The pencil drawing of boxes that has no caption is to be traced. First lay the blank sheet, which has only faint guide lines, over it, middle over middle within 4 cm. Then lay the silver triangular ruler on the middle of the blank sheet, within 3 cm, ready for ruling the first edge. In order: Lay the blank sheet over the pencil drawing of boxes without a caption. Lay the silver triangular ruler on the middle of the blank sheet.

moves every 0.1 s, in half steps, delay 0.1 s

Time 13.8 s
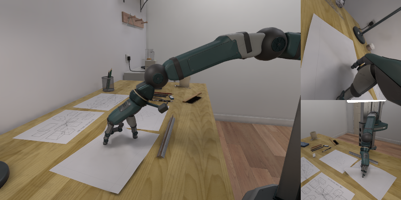C516 R477572386491597521408499462062t513495625i515599626m506543571e592498398

R503512513502500500500t503493498i500506498
R505512515502500502500t503495498
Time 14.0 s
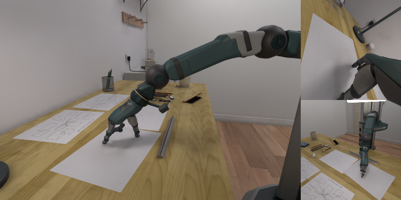C516 R477573388490597522408499461068t513490623i515604624m506543574e592497399

R508512522502500502500t503495499
R510510533504500503500i501501500
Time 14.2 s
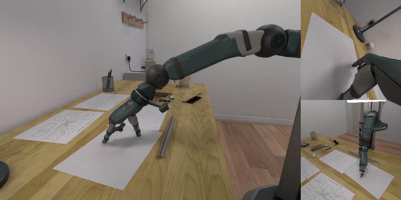C516 R477573389490597522408499461073t514487623i515607623m506543574e592495399

R510508539505498503500t502500500i500498501
R510510529507494506500
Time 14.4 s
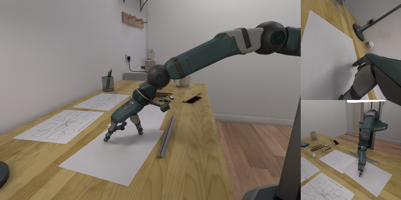C516 R478573393489597524408499461076t516484622i515607623m506543574e592493401

R507510514509490506500t501502501i500498501
R504510503511488506500t502503501
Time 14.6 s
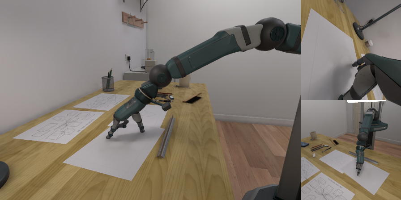C516 R479573396487596526408499460076t516484621i515607623m506543574e593490402

R503510496511486506500t502505501
R502510490512484509500
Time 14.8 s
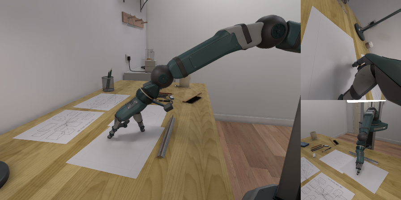C516 R479573397484594529410499456076t517484622i515606624m506543574e593489402

R502510488512484509500t501506502i501499501
R502510490509488506500t501507502
